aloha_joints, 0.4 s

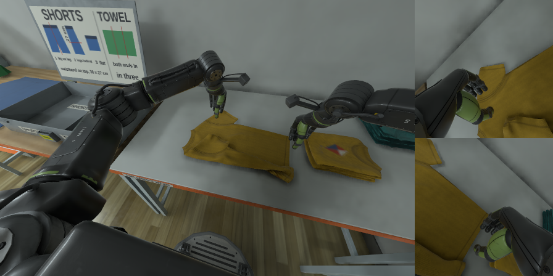R joints 118 44 -119 105 -96 64 -116, 508 -195 79, -20 0 -98, 98 -4 -20, 36, tips 15 21 124, 21 72 126, 4 73 125, -13 72 121, -28 75 109. L joints 87 27 -75 82 65 -85 49, 584 106 94, -18 0 -98, -98 6 18, 37, tips 15 -21 124, 21 -73 125, 4 -72 125, -13 -72 121, -28 -75 109. Torso joints 292. Base. Camera 99 21 460, 65 18 -73, 27 -96 0
[1.523, 0.474, -1.312, 1.436, 1.140, -1.488, 0.858, 0.38, 0.015, -0.021, 0.124, 0.021, -0.073, 0.125, 0.004, -0.072, 0.125, -0.013, -0.072, 0.121, -0.028, -0.075, 0.109, 2.054, 0.764, -2.075, 1.828, -1.683, 1.122, -2.021, 0.38, 0.015, 0.021, 0.124, 0.021, 0.072, 0.126, 0.004, 0.073, 0.125, -0.013, 0.072, 0.121, -0.028, 0.075, 0.109, 0.292, 0.000, 0.000, 0.000]

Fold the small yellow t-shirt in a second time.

[1.532, 0.387, -1.330, 1.234, 1.083, -1.355, 0.758, 0.38, 0.015, -0.021, 0.124, 0.020, -0.073, 0.125, 0.004, -0.073, 0.125, -0.013, -0.072, 0.121, -0.028, -0.074, 0.109, 2.013, 0.712, -2.068, 1.715, -1.763, 1.067, -2.013, 0.38, 0.015, 0.021, 0.125, 0.021, 0.072, 0.126, 0.004, 0.073, 0.125, -0.013, 0.073, 0.121, -0.027, 0.075, 0.109, 0.292, 0.000, 0.000, 0.000]
